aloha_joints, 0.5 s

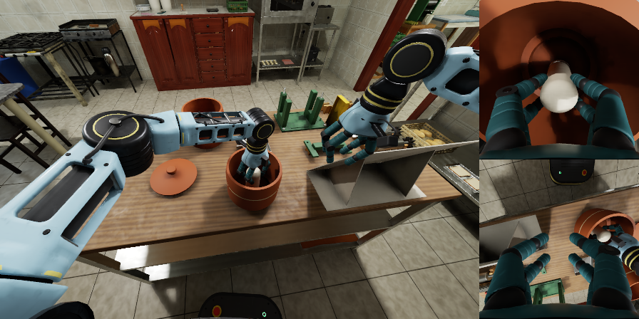R joints 112 60 -95 108 109 -95 -40, 442 -229 299, 0 11 -99, 1 99 11, 29, tips 19 -23 131, 19 23 131, -19 23 131, -19 -22 131. L joints 91 3 -105 66 97 -77 -163, 509 -29 112, 0 0 -100, 70 -72 -1, 31, tips 19 23 130, 19 -24 131, -19 -24 130, -19 24 130. Torso joints 732. Base. Camera 133 2 611, 67 3 -74, 5 -100 0
[1.596, 0.048, -1.836, 1.160, 1.701, -1.342, -2.851, 0.28, 0.019, 0.023, 0.130, 0.019, -0.024, 0.131, -0.019, -0.024, 0.130, -0.019, 0.024, 0.130, 1.963, 1.039, -1.665, 1.883, 1.901, -1.660, -0.694, 0.26, 0.019, -0.023, 0.131, 0.019, 0.023, 0.131, -0.019, 0.023, 0.131, -0.019, -0.022, 0.131, 0.732, 0.000, 0.000, 0.000]

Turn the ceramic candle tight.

[1.596, 0.045, -1.835, 1.152, 1.704, -1.346, -2.795, 0.36, 0.019, 0.029, 0.130, 0.019, -0.029, 0.131, -0.019, -0.030, 0.131, -0.019, 0.029, 0.131, 1.963, 1.038, -1.665, 1.883, 1.901, -1.660, -0.694, 0.27, 0.019, -0.023, 0.131, 0.019, 0.023, 0.131, -0.019, 0.023, 0.131, -0.019, -0.023, 0.131, 0.732, 0.000, 0.000, 0.000]
